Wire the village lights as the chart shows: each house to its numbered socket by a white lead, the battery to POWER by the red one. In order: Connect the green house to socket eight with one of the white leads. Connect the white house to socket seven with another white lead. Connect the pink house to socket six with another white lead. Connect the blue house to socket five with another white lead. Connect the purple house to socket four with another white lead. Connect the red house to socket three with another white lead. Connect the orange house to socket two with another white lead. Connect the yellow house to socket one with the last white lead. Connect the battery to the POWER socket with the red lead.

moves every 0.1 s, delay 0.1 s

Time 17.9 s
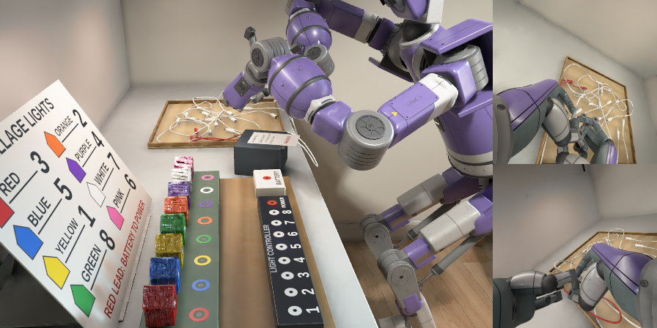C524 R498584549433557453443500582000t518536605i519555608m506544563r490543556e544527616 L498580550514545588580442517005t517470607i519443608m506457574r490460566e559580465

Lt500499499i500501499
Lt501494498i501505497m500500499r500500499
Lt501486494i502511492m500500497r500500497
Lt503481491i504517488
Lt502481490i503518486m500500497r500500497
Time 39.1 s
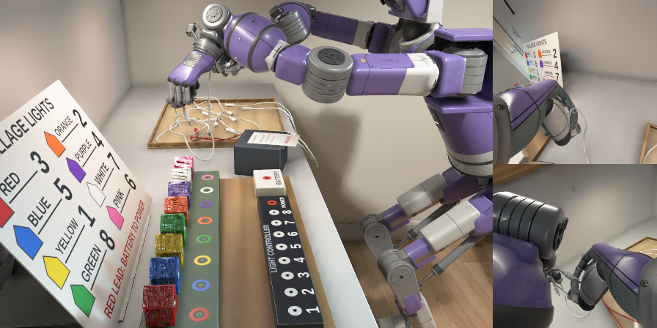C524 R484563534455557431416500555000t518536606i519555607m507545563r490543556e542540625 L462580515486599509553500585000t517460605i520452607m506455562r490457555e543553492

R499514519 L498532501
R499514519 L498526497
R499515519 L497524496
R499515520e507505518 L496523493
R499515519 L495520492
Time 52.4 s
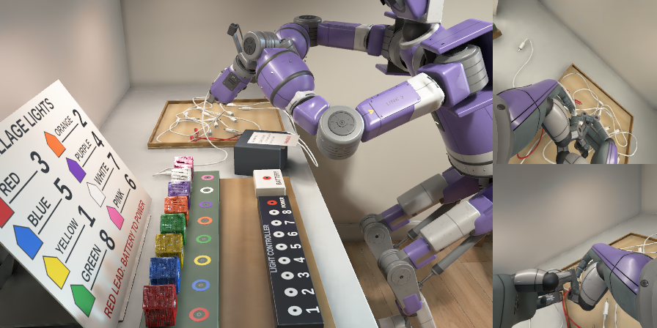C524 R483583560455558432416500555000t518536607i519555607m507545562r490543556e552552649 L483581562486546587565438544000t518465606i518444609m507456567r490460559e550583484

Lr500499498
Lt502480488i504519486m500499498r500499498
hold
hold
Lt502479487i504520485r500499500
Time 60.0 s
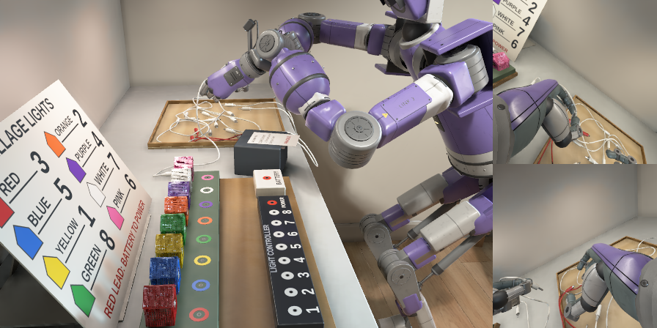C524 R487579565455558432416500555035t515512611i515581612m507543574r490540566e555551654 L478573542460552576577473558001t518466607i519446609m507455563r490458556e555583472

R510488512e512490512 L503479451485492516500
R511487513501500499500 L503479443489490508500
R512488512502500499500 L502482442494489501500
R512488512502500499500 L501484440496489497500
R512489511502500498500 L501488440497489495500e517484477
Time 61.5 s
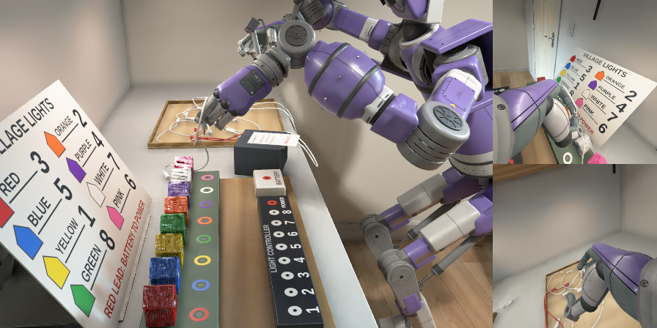C524 R506560584459566437416500554035t515512611i515581612m507543574r490540566e574541669 L480566449432570521528499596001t518466607i519446609m507455563r490458556e581569440

R512489511502500499500 L501523444498486497500e508500496
R512489511502500498500 L501526443497486497500e505503498
R511490509e508503505 L501529447496486498500e503504499
R510490509502500499500 L501534451496487498500
R508492507502500499500 L500539469497492499500
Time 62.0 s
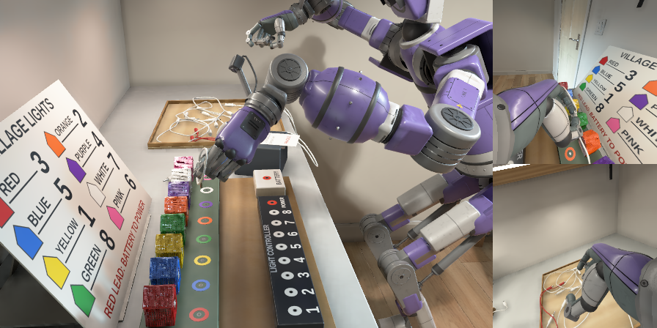C524 R512554590461569439416500554035t515512611i515581612m507543574r490540566e581541672 L481581417433574500503503600001t518466607i519446609m507455563r490458556e585570439

R506493506 L500542486499496499500
R504497504 L500528497
hold
R500500500
hold
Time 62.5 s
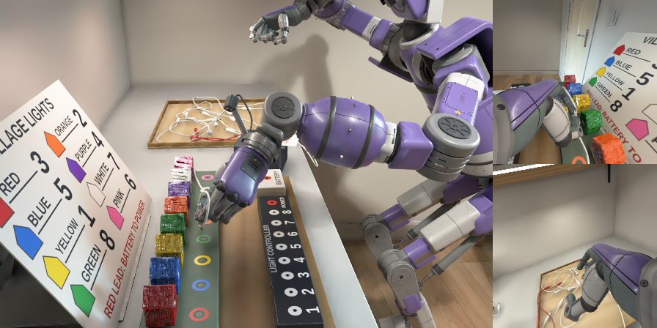C524 R514553591461570440416500554035t515512611i515581612m507543574r490540566e583541673 L481593414434575497499504600001t518466607i519446609m507455563r490458556e586574439

hold
hold
hold
L501505501499500501500
L502509501498500502500
L502511500
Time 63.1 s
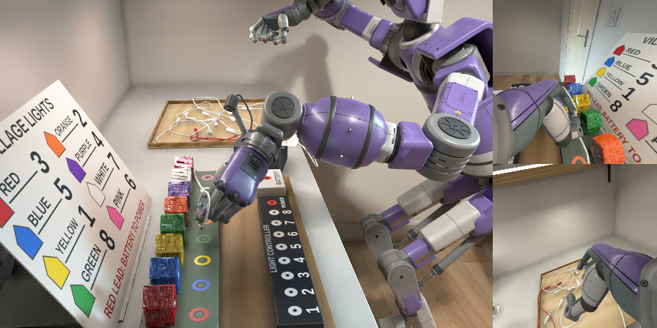C524 R514553591461570440416500554035t515512611i515581612m507543574r490540566e582541673 L481594414433574496499505600001t518466607i519446609m507455563r490458556e588575439

L501509499499500501500
L500508500
L500505500
L500504501
hold
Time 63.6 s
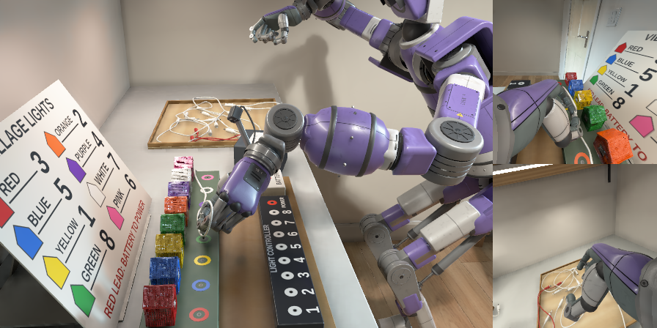C524 R514553591461570440416500554035t515512611i515581612m507543574r490540566e582541673 L481597413432573495499506600001t518466607i519446609m507455563r490458556e588576438

hold
hold
L499505501
L499508501
L499510501
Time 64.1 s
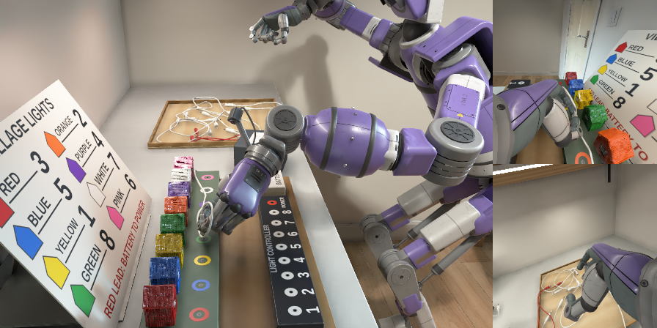C524 R514553591461570440416500554035t515512611i515581612m507543574r490540566e582541673 L481598413432573495499506600001t518466607i519446609m507455563r490458556e588576439

L499511501
L500510501
L500510501
hold
L499510502
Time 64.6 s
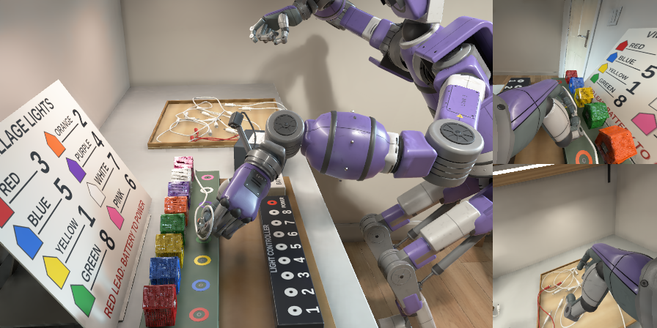C524 R514553591461570440416500554035t515512611i515581612m507543574r490540566e582541673 L481600413431573494499506600000t519466607i519446609m507455563r490458556e589577439

hold
hold
hold
L499510502
hold
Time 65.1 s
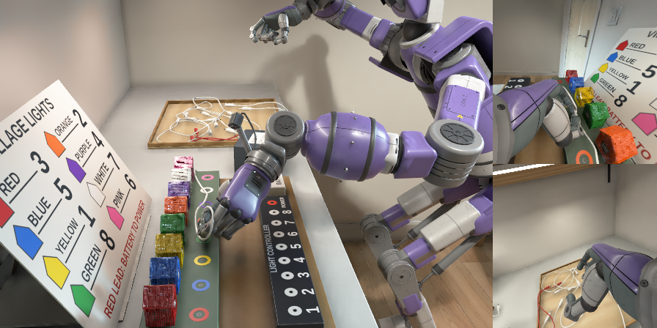C524 R514553591461570440416500554035t515512611i515581612m507543574r490540566e582541673 L481600413432573494499506600000t520466607i519446609m507455563r490458556e589577439

L499507502
hold
hold
L499508502
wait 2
Rt501506496i501495496 L499504501500500500500t500480488i504520485m500500501
Rt502511496i502489496 L500501501t499489495i502508493m500501505r500501504
Rt502511496i502489497 L500500501t498502500i499493498m499499507r500500507
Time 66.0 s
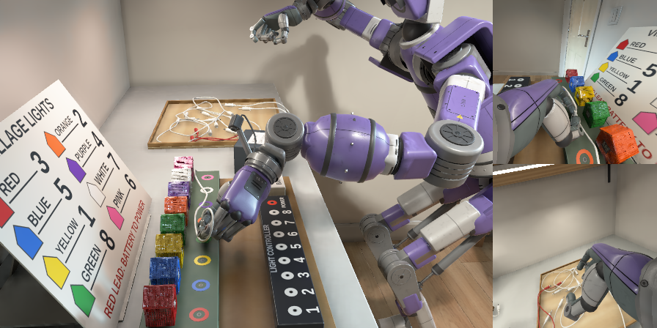C524 R514553591461570440416500554030t516515609i516578610m507543574r490540566e582541673 L481601413431572494499507600000t520466607i519446609m507455563r490458556e589577439

Rt501509498i501491499 L500499501t498506500i499488499m499501510r500501507
Rt500501499 L505494500t498508500i498487499r500501506
Rt500499500 L511488501t499507500i498491500r500501504
Rt500499500i500499500 L518475501t499503500
Rt500503500 L521464502e517481489
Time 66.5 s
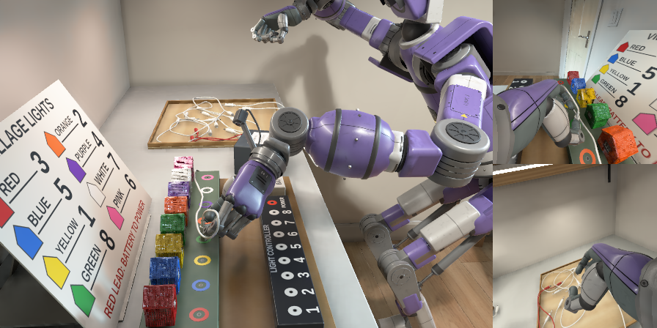C524 R514553591461570440416500554017t517523607i517567608m507543574r490540566e582541673 L484598414432573494499507600014t517473606i518432607m506457574r490459565e591576438

Rt500502500 L520461501t500499500e515479490
Rt501504499i501495498m500500499r500500499 L515467501i500501500
Rt500501500i500499500m499500500r500499500 L508481501i500502500
Rt500503499i500497499r500500499 L503492500
Rt500501500i499502501m500500501r500500501
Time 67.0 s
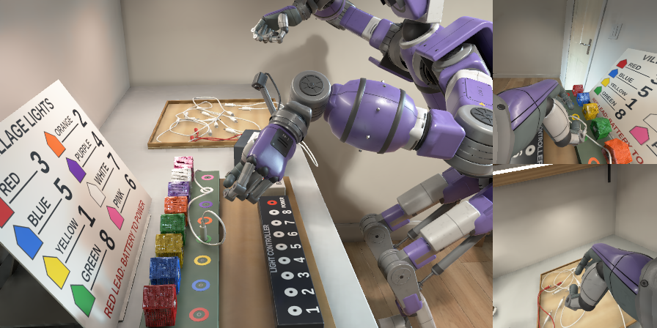C524 R514553591461570440416500554012t517527606i518565607m506543574r490540566e582541673 L492583414432573494499507600013t517473606i517432607m506457574r490459566e597569434

hold
hold
R500499500i500501500
R500496500e497502499 L500496500e499501501
R501490500e495501499 L500489500e498501503
R501484500e494497498 L500482500e497498505
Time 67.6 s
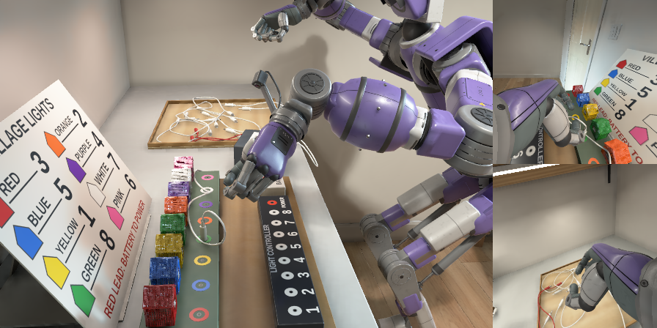C524 R514551591461570440416500554012t517528606i517567608m506543574r490540566e581542673 L492580414431573494499506600013t517473606i517433607m506457574r490459566e597569434

R500478500e494492497 L500478500e496495506
R500473500e493490496 L500474500e494495507
R500474500e494489496 L500475500500500501500e494493507
R500477500e496487497 L500477500e496490506
R500479500e499485498 L500479500e497488506
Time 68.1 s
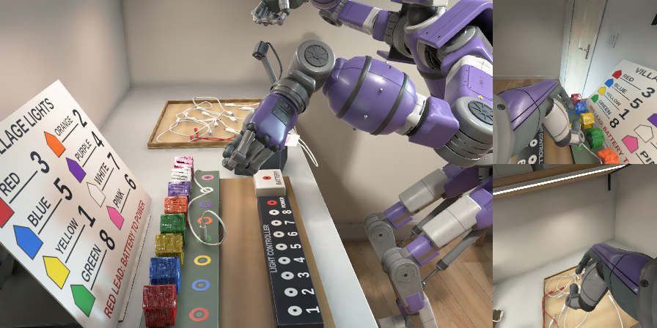C524 R514539591462570440416500554012t517528606i517567608m506543574r490540566e579538671 L492569414431572495499506600013t517473606i517433607m506457574r490459566e595566437

R500478500e498484498 L500477500e496488506
R500478500e498485497 L500478500e495488506
R500479500e498485498 L500479500e496488506
R500480500e499486498 L500481500e496488506
R500479500500500501500e499485498 L500479500e496487506
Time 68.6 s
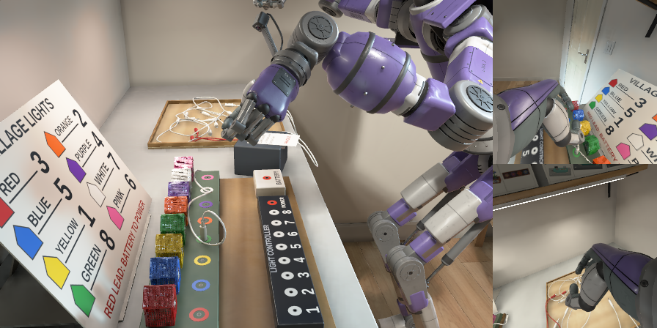C524 R514528591462570440416500554012t517528606i517567608m506543574r490540566e578530670 L492558414431572495499506600013t517473606i517433607m506457574r490459566e593560440

R500479500e498486497 L499479500e495488507
R500480500e498486497 L500480500e495489508
R499480500e498485497 L500481500e495489509
R499481500e498485497 L500481500e494489511
R499484500e500486497 L500484500e495490512
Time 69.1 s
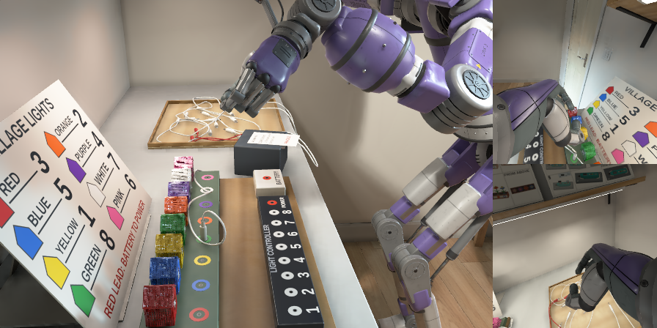C524 R514517591461570440416499554012t517528606i517567608m506543574r490540566e577522669 L492547414431572495499506600013t517473606i517433607m506457574r490459566e590554443

R499491500500500499500e500492498 L499491501500500499500e495495512
Re498499498 L499499500e495502511
R500501500 Le496505506
L500500500
hold
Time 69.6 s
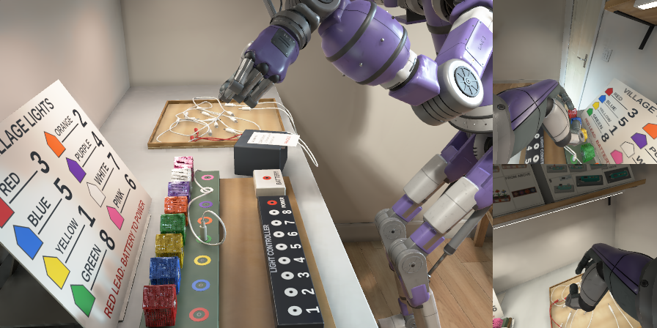C524 R514514591462570440416500554012t517528606i517567608m506543574r490540566e577519668 L492544414432573495499506600013t517473606i517433607m506457574r490459566e588552449

hold
B501501500
B508505500
B519512500
B532521500
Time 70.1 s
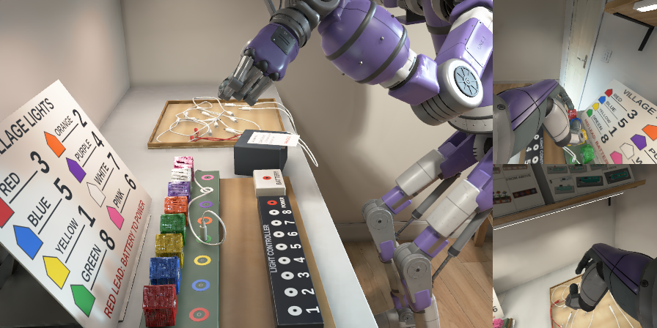C524 R512514590461570440416500554012t517528606i517567608m506543574r490540566e573519666 L490543413431572494499507600013t517473606i517433607m506457574r490459566e585552446

B543528500
B549531501
B551532501
B549531500
B544528500
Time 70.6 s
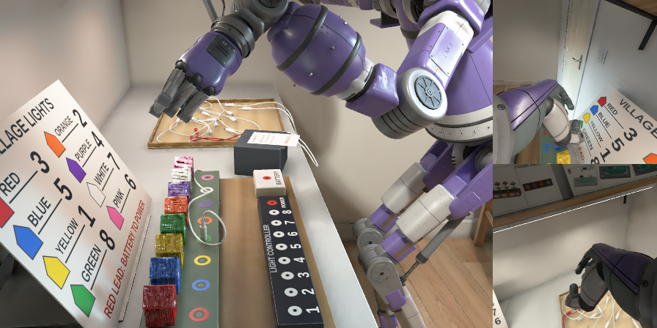C524 R487514572462570440416500554012t517528606i517567608m506543574r490540566e550519649 L465544395431573495499506600013t517473606i517433607m506457574r490459566e561552430

B534521500
B521513500
B509506500
hold
hold
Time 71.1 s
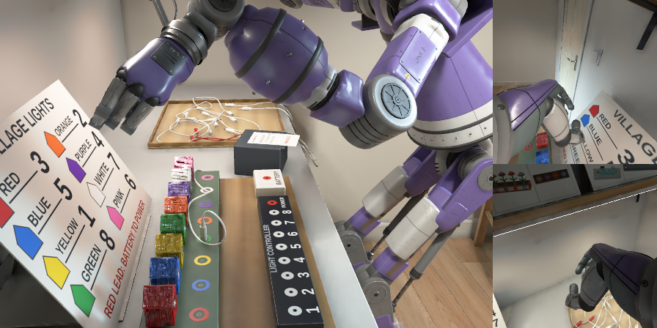C524 R477514565462570440416500553012t517528606i517567608m506543574r490540566e540519642 L455544388432573495499506600013t517473606i517433607m506457574r490459566e552552423

hold
hold
hold
hold
R500502498501499500500 L501500502500501500500
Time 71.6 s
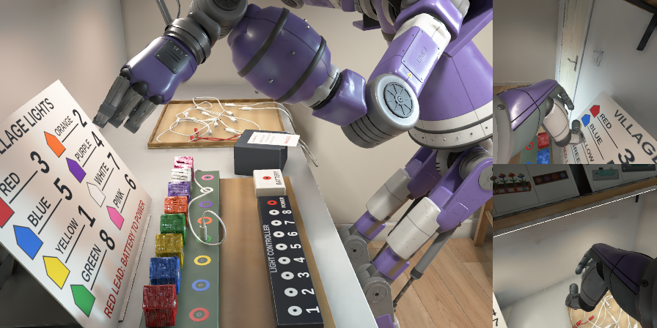C524 R478514565462570440416500553012t517528606i517567608m506543574r490540566e540519642 L456544388431573494499506600013t517473606i517433607m506457574r490459566e552552423

R498515486504497499500 L505504510499504497500
R496529472508494498500 L509508519498508494500
R495540461512491497500 L513511527497513492500
R495546455514490496500 L516513533497516490500
R495549454515490496500 L517514536496517489500
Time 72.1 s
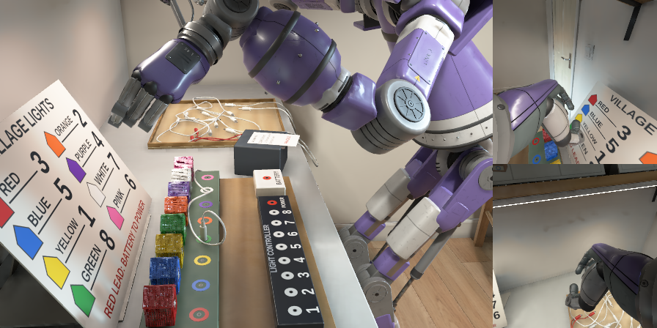C524 R476527554470578446411496545012t517528606i517567608m506543574r490540566e533522636 L460548397438578501513509599013t517473606i517433607m506457574r490459566e556554421

R494550453515489496500 L517515538496517488500
R494548454514489496500 L517515537497517489500e514500494
R495549453514489496500 L517514538497517489500e512499494
R495548454514490497500 L517514537497516489500e509499495
R495549453514489497500 L517515537497517488500
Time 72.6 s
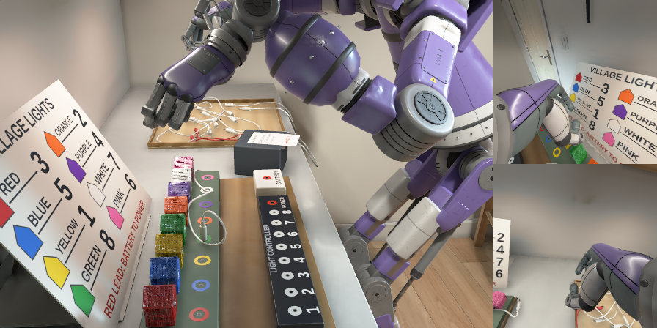C524 R474555528486593466403494524012t517528606i517567608m506543574r490540566e516531611 L470556419457590511545510589012t517473606i517433607m506457574r490459566e564556418

R494549452514489497500 L517515538497517488500
R494549452514489496500 L517515538497517488500
R495550453514490496500 L517515538496517489500
R495550453514490497500 L516515537496517489500
R495544458512490498500 L514512532498514490500
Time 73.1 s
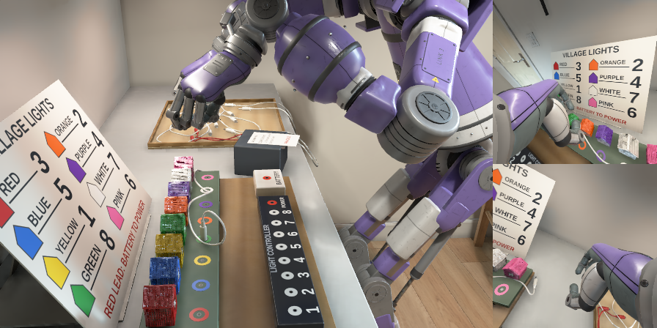C524 R472579507497599488400497505012t517528606i517567608m506543574r490540566e510536590 L479564437478597514569505573012t517473606i517433607m506457574r490459566e566556418

R496537464510492498500 L511509526498512492500
R498522479506495498500 L507505515
R499508492 L503502506500503498500
hold
L499500500
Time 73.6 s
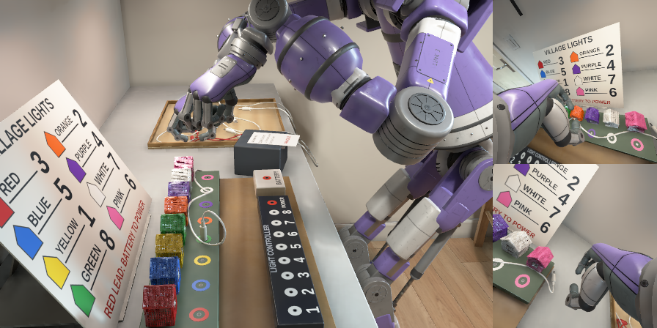C524 R471592495500600500400500495012t517528606i517567608m506543574r490540566e510539571 L484567446489599513578500562012t517473606i517433607m506457574r490459566e564557419

hold
hold
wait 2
Rt501497505i499504506
Rt501487514i498516515
Rt500474518i497530517
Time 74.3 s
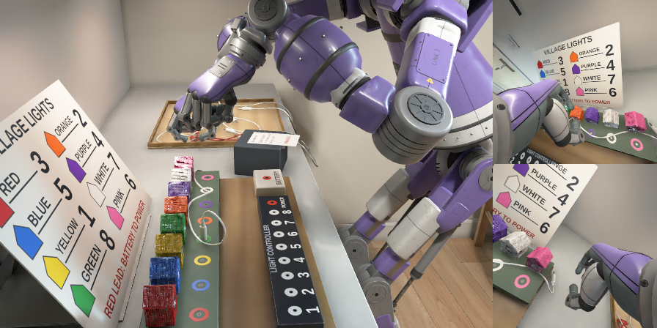C524 R471592495500600500400500495015t518526609i517569611m506543574r490540566e510539571 L484567445489599514578500562012t517473606i517433607m506457574r490459566e564557419

Rt499467512i499533509
Rt498474504
Rt498485499i501509498
Rt498493499
hold
hold
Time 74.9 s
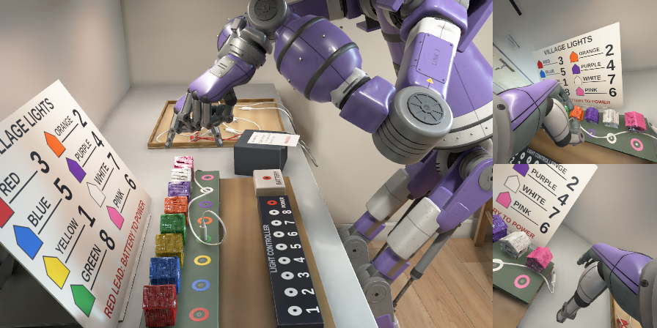C524 R471592495500600500400500495070t515488623i515605624m506543574r490540566e510539571 L484567445489599514578500562012t517473606i517433607m506457574r490459566e564557419

Rt500507501i500497501
Rt500511501i500492501
Rt500515501i500489501
Rt500513500i500488500
Rt500512500i500488500
Rt500513500i500487500
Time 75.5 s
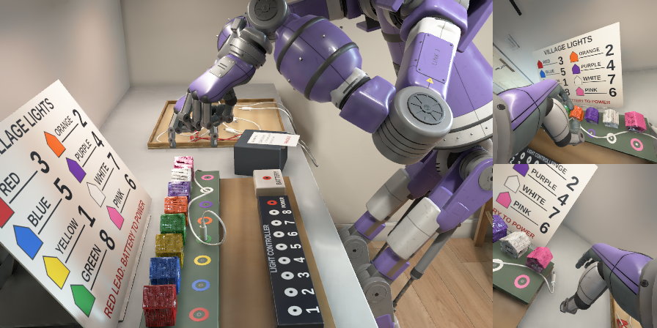C524 R471592495500600500400500495048t515505624i515592625m506543574r490540566e510539571 L484567445489599514578500562012t517473606i517433607m506457574r490459566e564557419

Rt500515500i500486500
Rt500513500i500487500
Rt500510500i500488500
Rt500508500i500489500
Rt500500499i500497500
